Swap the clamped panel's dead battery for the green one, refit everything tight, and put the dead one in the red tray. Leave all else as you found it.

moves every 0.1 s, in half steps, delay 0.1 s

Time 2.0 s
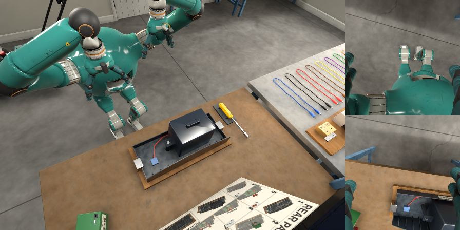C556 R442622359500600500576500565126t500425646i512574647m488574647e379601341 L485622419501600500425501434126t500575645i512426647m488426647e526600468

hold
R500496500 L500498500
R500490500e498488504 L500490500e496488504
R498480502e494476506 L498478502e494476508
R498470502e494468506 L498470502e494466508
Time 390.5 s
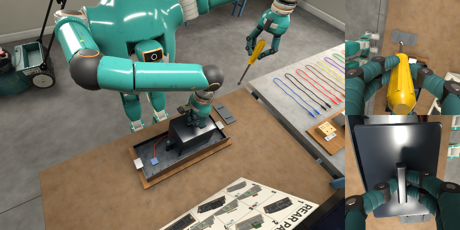C556 R523641338497600503452496588007t500487644i512511646m488511646e451576329 L577596385500600500562500422013t500516645i512488645m488484645e590562454

R498500498e494494498
R498502498502500498500e494498496
hold
R500500500500500498500
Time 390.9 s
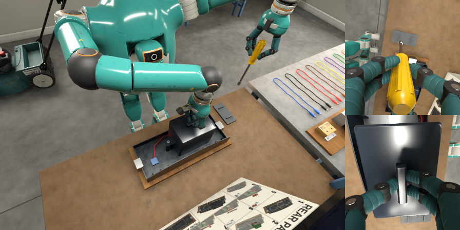C556 R523642337499600504453496588007t500487644i512511646m488511646e450575329 L577596385500600500562500422013t500516645i512488645m488484645e590562454

R498500500500500498500
R498502500502500498500t500527485i500479490m500473484
Rt500510496i500492497m500490496
Rt500499500i500501500m500501500
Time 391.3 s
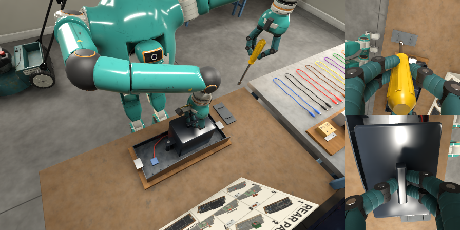C556 R523642337500600505452496588007t500486645i512511646m488511646e449575328 L577596385500600500562500422013t500516645i512488645m488484645e590562454

Rt500498500i500502500m500502500
Rt500497500i500503500m500503500
Rt500497500i500504500m500504500
Rt500490500i500511500m500511500
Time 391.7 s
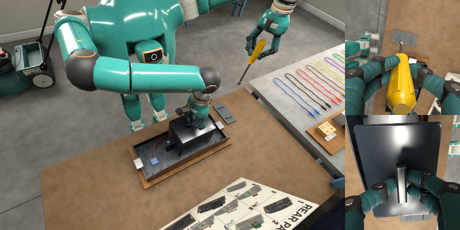C556 R523642337500600505453496588014t500483645i512514646m488514646e449575328 L577596385500600500562500422013t500516645i512488645m488484645e590562454

hold
Rt500494500i500507500m500507500
hold
hold
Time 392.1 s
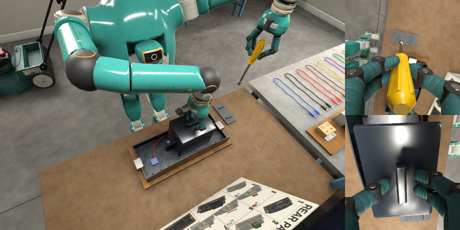C556 R523642337500600505453496588032t500475645i512524647m488523646e449575328 L577596385500600500562500422013t500516645i512488645m488484645e590562454

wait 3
R500488500
R500474500
R500468498
R492470498500502500500t500496500i500504500m500505500
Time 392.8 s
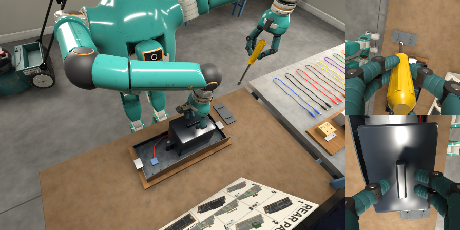C556 R523637337500600505453496588032t500475645i512524647m488523646e449573329 L577596385500600500562500422013t500516645i512488645m488484645e590562454

R456464493500512500500
R416456484498522500500i500504500m500504500e413462476
R390458478498528500500e389460474
R380464479500530500500e380466481
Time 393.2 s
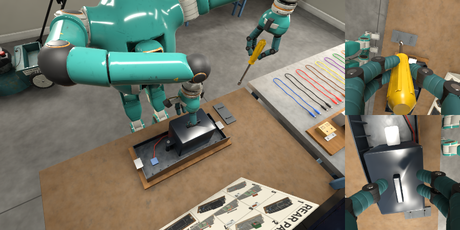C556 R507629334501600503465497594040t500471645i512528647m488528646e432566324 L577596385500600500562500422013t500516645i512488645m488484645e590561455

R376472479500532502500e378474489
R377472477498530502500e378478499 L496500494500496500500
R377474477500530502500e376486507 L471506463500474500500
R378474479500532502500e378490517 L442510425500450500500
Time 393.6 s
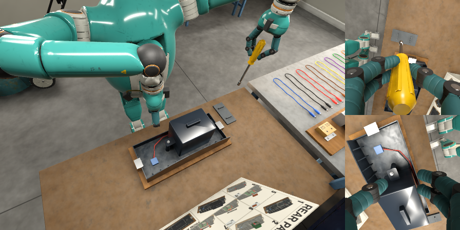C556 R481623329502600502488498599040t500471645i512528647m488528646e405562324 L574597382500600500569500427013t500516645i512488645m488484645e590561451

R375474477500532502500e379490529 L430510407500438500500
R375476477500530502500e383494538 L430512407500436500500
R378476479500530504500e387498546 L430512409500434500500
R380476479498530502500 L432514411500434500500
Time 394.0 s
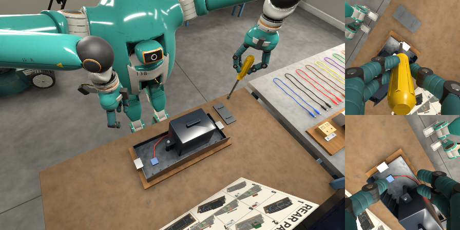C556 R453617324501600501512499599040t500471645i512528647m488528646e378560332 L559599362500600501594500467013t500516645i512488645m488484645e584558430

R382478478498528502500 L436524415500436500500
R394482480500526504500 L444536425498436500500
R436488489500516502500 L467554453498436498500
R480496496500506502500 L488564482498442500500
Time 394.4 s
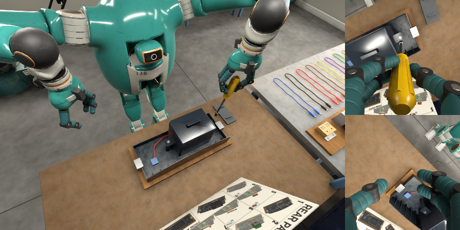C556 R432613320501600500529500596040t500471645i512528647m488528646e360563343 L547607346500600501599499515013t500516645i512488645m488484645e576559414

L500544498500464502500
L502514502500486500500
hold
R498500500 L498498500
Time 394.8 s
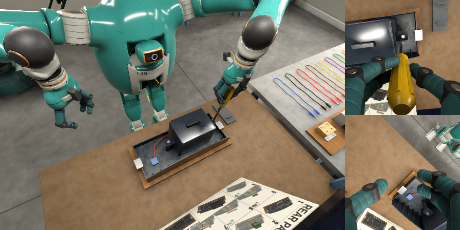C556 R432613320500600500530500595040t500471645i512528647m488528646e361563343 L547613346500600501595500532013t500516645i512489645m488484645e577561414

L500500502
L500508510498494500500
L498514518498486498500
L496514522498484496500
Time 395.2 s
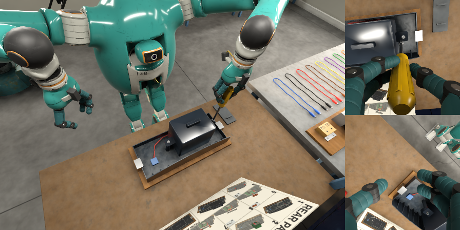C556 R432613320500600500530500595040t500471645i512528647m488528646e361563343 L547615348501600500593499536013t500516645i512489645m488484645e578561415

L494512520496484498500
L496510514498490498500
L500508504
L500506500
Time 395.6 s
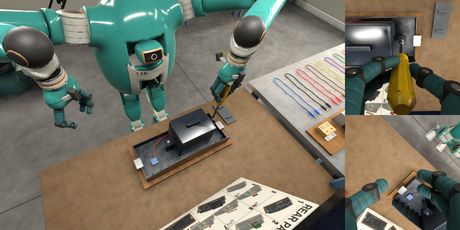C556 R432613320500600500530500595040t500471645i512528647m488528646e361563343 L546617351503600498590498543013t500516645i512489645m488484645e580560418

L500506500
L500508500500508500500
L500508500500516500500
L500506500500522500500
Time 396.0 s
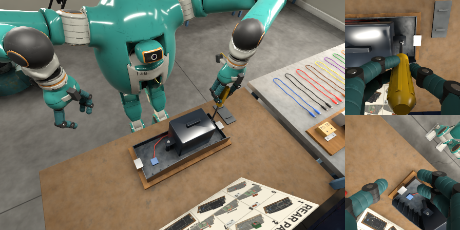C556 R432613320500600500530500595040t500471645i512528647m488528646e361563343 L546619351503600498593498538013t500516645i512489645m488484645e580561418

L502504500500524500500
L502504500500516500500
hold
Lt500479491i500511495
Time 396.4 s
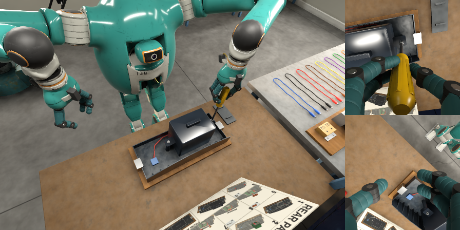C556 R432613320500600500530500595040t500471645i512528647m488528646e361563343 L547619351503600498596498527013t500516645i512489645m488484645e580562418

hold
L500500500500508500500
L500500500500546500500
L502500500500586500500
L504500500500606500500t500480491e506512504
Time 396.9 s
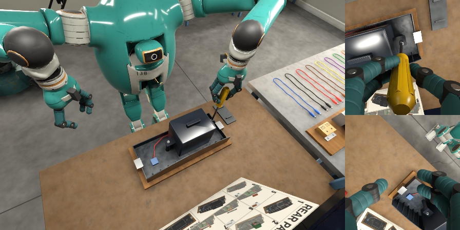C556 R432613320500600500530500595040t500471645i512528647m488528646e361563343 L547619351502600497599498512013t500516645i512489645m488484645e581563418

L504500498500610502500
L502500498500610500500
L502502498500610500500t500481492i500510496m500520491
L502502498500610500500
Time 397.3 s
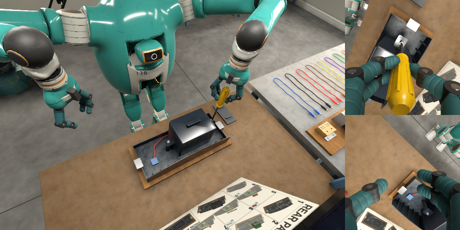C556 R432613320500600500530500595040t500471645i512528647m488528646e361563343 L547619351499600497570498429013t500516645i512489645m488484645e582567418

L502500496500612500500
L500502496500612500500e500510492
L498502496500610500500
L498500498500610500500
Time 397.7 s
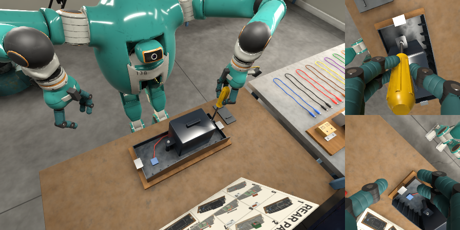C556 R432613320500600500530500595040t500471645i512528647m488528646e361563343 L548620350497600499494498400013t500516645i512489645m488484645e583570416

L500500498500610500500
L498500498498610500500
L496500498498610500500
L496502498500612498500
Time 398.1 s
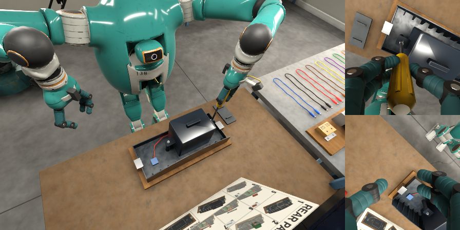C556 R432613320500600500530500595040t500471645i512528647m488528646e361563343 L547620349497600501429498430013t500516645i512489645m488484645e582573414

L496502500500612498500
L496500502500610500500e498504494
L498500502500610500500t500482492i500509496m500519492
L496502502500610500500
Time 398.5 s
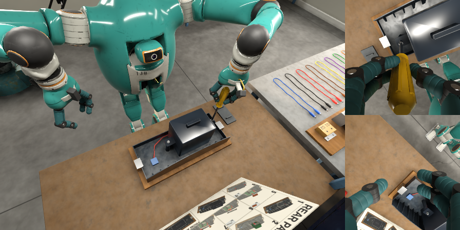C556 R432613320500600500530500595040t500471645i512528647m488528646e361563343 L546620349499600503401499516013t500516645i512489645m488484645e582576412

L496502502498610500500
L498500502498612500500
L498500502500612498500
L498500504500610498500e500486506
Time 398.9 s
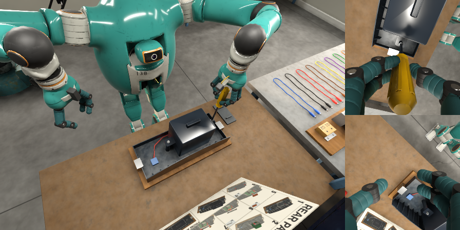C556 R432613320500600500530500595040t500471645i512528647m488528646e361563343 L546620350501600502446499584013t500516645i512489645m488484645e582578411

L500500504500610500500
L502500504500612500500e504496508
L502500504498604500500
L500500502498562500500
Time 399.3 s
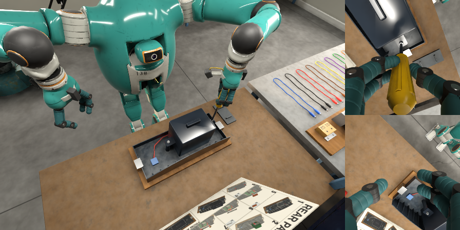C556 R432613320500600500530500595040t500471645i512528647m488528646e361563343 L546620351503600501516499599013t500516645i512489645m488484645e582576412

L500500500500522500500
hold
hold
L502500500500500502500
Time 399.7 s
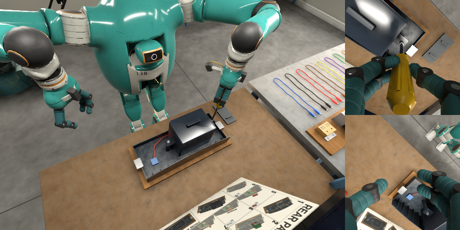C556 R432613320500600500530500595040t500471645i512528647m488528646e361563343 L546620351503600499543499590013t500516645i512489645m488484645e583577413

L504500500t500486494i500507497m500515494
L504500500500500502500t500495498i500502499m500505498
Lt500501500i500499500m500499500
Lt500502500i500498500m500498500
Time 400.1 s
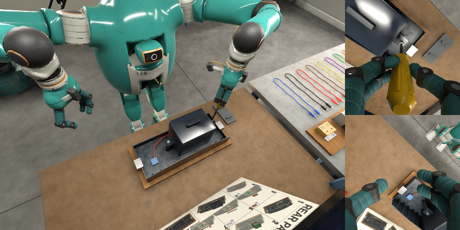C556 R432613320500600500530500595040t500471645i512528647m488528646e361563343 L547620351502600500543500590014t500517645i512488645m488483646e583577413

Lt500503500i500497500m500497500
Lt500504500i500496500m500496500
Lt500510500i500488501m500490500
Li500488501m500493500
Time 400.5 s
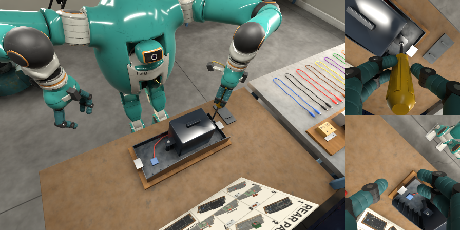C556 R432613320500600500530500595040t500471645i512528647m488528646e361563343 L547620351502600500543500590025t500522645i512483645m488478646e583577413

Lt500506500
Li500495501m500498501
L500500500500492500500
L500500498500452500500
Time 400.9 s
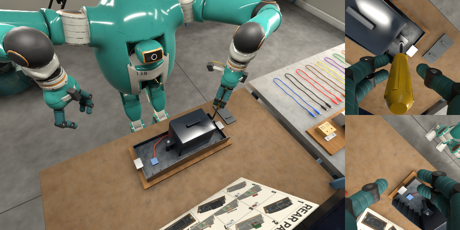C556 R432613320500600500530500595040t500471645i512528647m488528646e361563343 L547620351502600500541500591038t500528645i512473646m488472647e583577413

L498500496500408500500
L498500496502388502500
L500500496500384502500e496486500
L502500496500384500500
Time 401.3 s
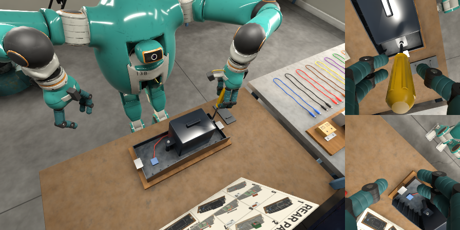C556 R432613320500600500530500595040t500471645i512528647m488528646e361563343 L546620350501600501466499594039t500528645i512473647m488472647e582575413

L502498498500384500500
L502502498500384502500
L502500498500382502500
L502500498500384500500e500482506
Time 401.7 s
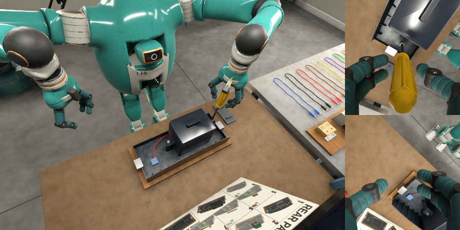C556 R432613320500600500530500595040t500471645i512528647m488528646e361563343 L547620350499600501406499534039t500528645i512473647m488472647e582574414

L502498500500384500500
L502500500500384500500
L502498500500384500500
L502500502500384500500
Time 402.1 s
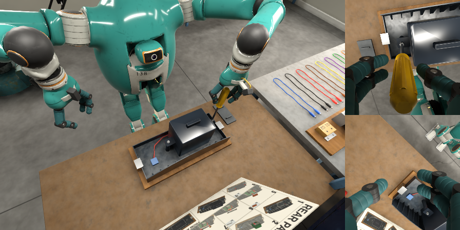C556 R432613320500600500530500595040t500471645i512528647m488528646e361563343 L547620349499600500414499449039t500528645i512473647m488472647e582570415

L502500502500384500500e498482508
L502500502500384500500
L502498502500382500500
L502500502500382500500
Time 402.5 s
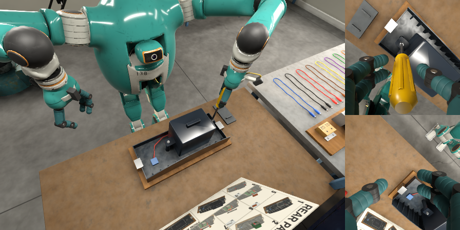C556 R432613320500600500530500595040t500471645i512528647m488528646e361563343 L547620350500600499473499404039t500528645i512473647m488472647e582567416

L500500502500384500500
L500500502502384502500e494480504
L500498502500384502500
L498498500500384500500
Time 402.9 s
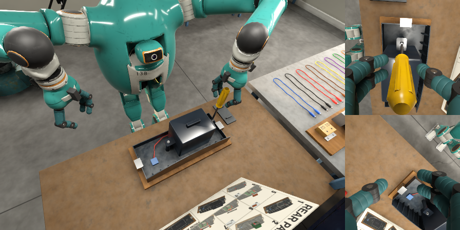C556 R432613320500600500530500595040t500471645i512528647m488528646e361563343 L548620350500600499566499425039t500528645i512473647m488472647e581563417

L498500502502384500500
L498500502502384502500
L498500500500392502500e492480504
L500500500500432500500
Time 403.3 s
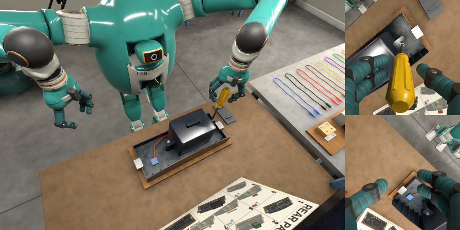C556 R432613320500600500530500595040t500471645i512528647m488528646e361563343 L547620351500600500600500500039t500528645i512473647m488472647e579559418

L500500500500476500500
hold
L500500500
Lt500496500i500504500m500505500
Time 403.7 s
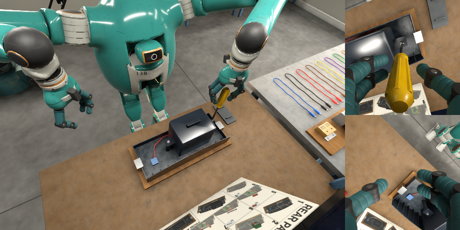C556 R432613320500600500530500595040t500471645i512528647m488528646e361563343 L547620351500600500599500511039t500528645i512473647m488472647e579559418

Lt500488500i500512500m500512500
Li500512500m500512500
Lt500495499i500504499m500504499
Lt500483493i500514495m500515495
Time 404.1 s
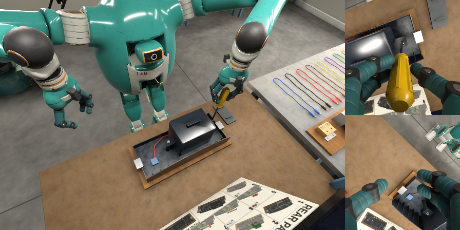C556 R432613320500600500530500595040t500471645i512528647m488528646e361563343 L547620351500600500599500511019t500518645i512483647m488482647e579559418

Lt500472486i500521491m500523490
L500500500500508500500t500468481i500525488m500528487
L500500500500548500500t500469481i500522489m500529486
L502500498500590500500t500474486i500518492m500526489
